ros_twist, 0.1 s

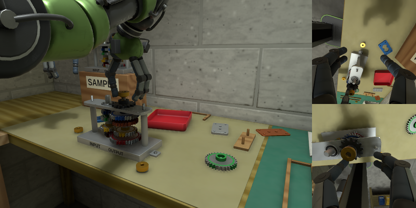R 411 -122 167, 0 0 -100, 1 -100 0, 59, tips 0 -45 146, 12 31 147, -12 30 147. L 429 158 206, 0 0 -100, 98 18 0, 79, tips 0 49 146, 12 -47 147, -12 -48 147. Base. Camera -14 -485 286, 81 53 -26, 54 -84 -2

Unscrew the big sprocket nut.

right_twist: {linear: {x: 0.082, y: 0.011, z: 0.002}, angular: {x: 0.00, y: 0.00, z: 0.00}}
right_gripper: {position: 0.040}
right_thumb: {thumb_x: 0.000, thumb_y: 0.027, thumb_z: -0.005}
right_index: {index_x: 0.000, index_y: 0.000, index_z: 0.000}
right_middle: {middle_x: 0.000, middle_y: 0.000, middle_z: 0.000}
left_twist: {linear: {x: -0.001, y: -0.009, z: 0.002}, angular: {x: 0.00, y: 0.00, z: 0.00}}
left_gripper: {position: 0.080}
left_thumb: {thumb_x: 0.000, thumb_y: 0.000, thumb_z: 0.000}
left_index: {index_x: 0.000, index_y: 0.000, index_z: 0.000}
left_middle: {middle_x: 0.000, middle_y: 0.000, middle_z: 0.000}
cmd_vel: {linear: {x: 0.000, y: 0.000}, angular: {z: 0.00}}
